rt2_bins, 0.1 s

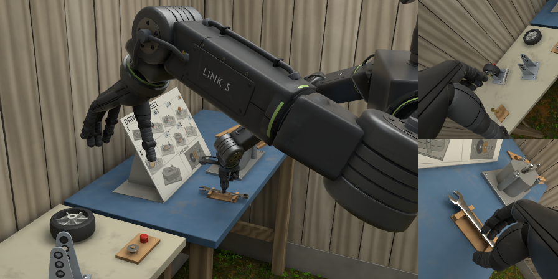R 490 -448 59, 0 0 -100, 13 -99 0, 26, tips 13 20 105, 20 59 105, 5 58 105, -8 33 55, -18 33 50. L 512 319 503, 0 0 -100, -90 43 0, 81, tips 13 10 103, 18 -89 104, 3 -90 105, -11 -90 102, -24 -88 86. Base. Camera 262 953 782, 18 -91 -37, -98 -21 2

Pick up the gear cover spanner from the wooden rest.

0 129 123 125 128 128 115 172 128 128 128 128 128 128 128 128 128 128 128 128 128 128 128 128 128 128 128 128 128 0 128 128 128 128 128 128 128 128 128 128 128 128 128 128 128 128 128 128
